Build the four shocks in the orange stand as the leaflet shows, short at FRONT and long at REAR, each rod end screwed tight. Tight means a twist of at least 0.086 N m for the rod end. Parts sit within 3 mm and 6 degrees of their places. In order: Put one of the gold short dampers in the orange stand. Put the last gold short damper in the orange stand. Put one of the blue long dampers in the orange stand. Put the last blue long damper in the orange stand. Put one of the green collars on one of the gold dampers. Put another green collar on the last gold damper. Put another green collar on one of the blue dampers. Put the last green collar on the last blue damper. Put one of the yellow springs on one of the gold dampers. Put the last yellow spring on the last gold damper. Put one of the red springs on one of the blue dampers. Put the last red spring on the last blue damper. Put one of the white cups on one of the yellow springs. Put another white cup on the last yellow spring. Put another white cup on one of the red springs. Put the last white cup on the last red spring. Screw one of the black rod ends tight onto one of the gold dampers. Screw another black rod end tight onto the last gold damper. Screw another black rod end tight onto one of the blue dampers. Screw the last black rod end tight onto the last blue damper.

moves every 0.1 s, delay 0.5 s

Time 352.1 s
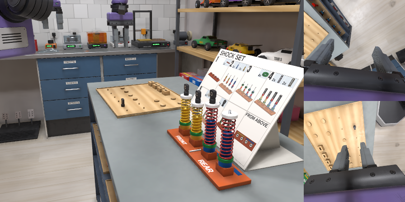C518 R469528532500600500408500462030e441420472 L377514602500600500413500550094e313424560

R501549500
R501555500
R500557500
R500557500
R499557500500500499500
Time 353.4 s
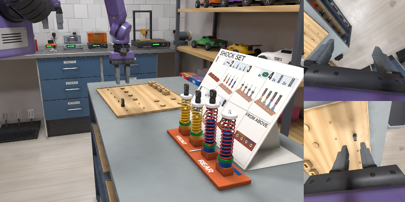C518 R469571532500600499407500462030e455441500 L377514602500600500413500550094e313424560

hold
R499506500
R498513500
R498520500
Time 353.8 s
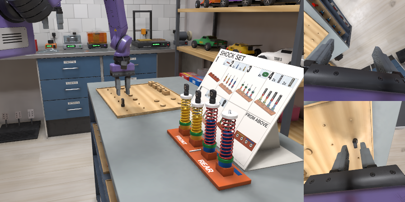C518 R469579532500600500408500462030e456446503 L377514602500600500413500550094e313424560

R499524500
R500521501
R500516500
R500508501
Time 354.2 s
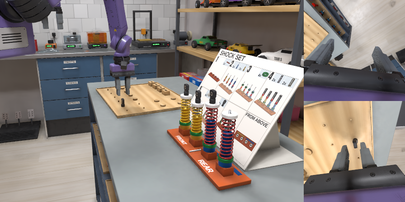C518 R469579532500600500407500462030e456447504 L377514602500600500413500550094e313424560

R499504500
hold
hold
hold
